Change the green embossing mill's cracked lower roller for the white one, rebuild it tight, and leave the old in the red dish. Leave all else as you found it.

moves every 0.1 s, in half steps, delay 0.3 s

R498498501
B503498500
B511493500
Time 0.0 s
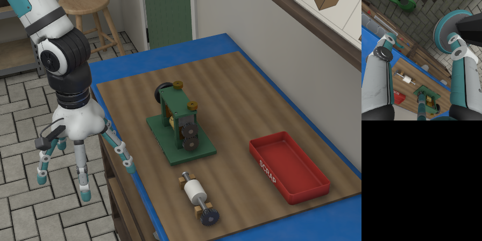C536 R443685469500600500488500599158t500410647i585472647m553573647r447573647l415472647e390541500

B521485501
B531478501
B539473501
B545469501
B547468501
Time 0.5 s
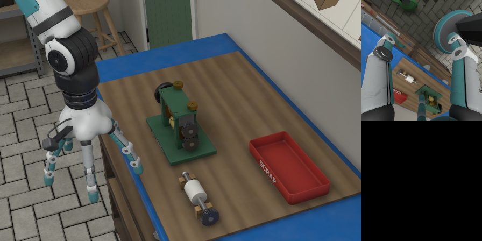C536 R449684466500600500488500599158t500410647i585472647m553573647r447573647l415472647e394541498

B546468501
B543470501
B538474501
B530480501
B520486501
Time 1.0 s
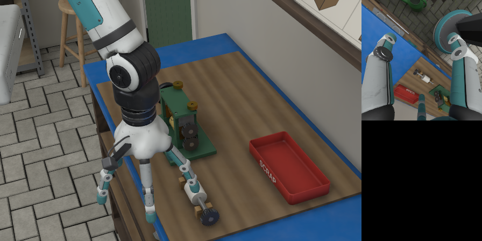C536 R476685452500600500488500599158t500410647i585472647m553573647r447573647l415472647e420541485

B510493501
hold
hold
hold
hold
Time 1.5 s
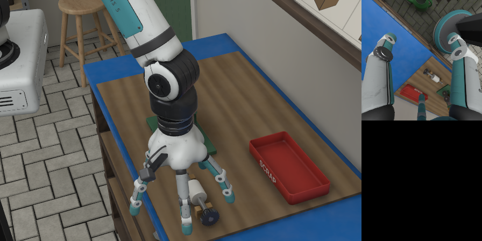C536 R489685445500600500487500599158t500410647i585472647m553573647r447573647l415472647e435541477

hold
hold
hold
hold
R498500501
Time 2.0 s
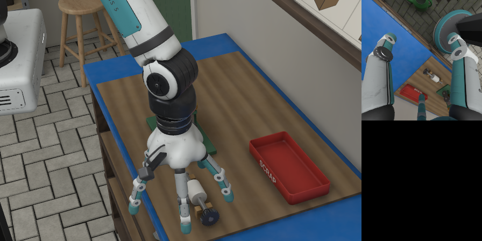C536 R489685446500600500487500599158t500410647i585472647m553573647r447573647l415472647e435541477

R498510501e500512500
R497524499e500526500
R497538499e502538499
R498548501e505546497
R498548501e504546498
R498544501e502544499
